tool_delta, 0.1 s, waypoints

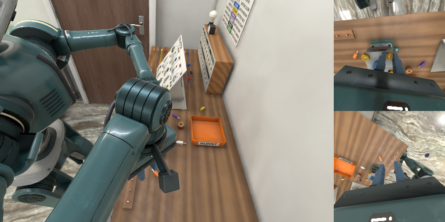R -20 367 163, 0 100 0, -76 0 -65, 26. L -38 568 456, 0 100 -1, 34 1 94, 19. Base. Camera 687, 5 72 69, 100 -7 0

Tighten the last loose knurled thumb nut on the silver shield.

R501500499500500500500 L500500501500500498489 B500500500
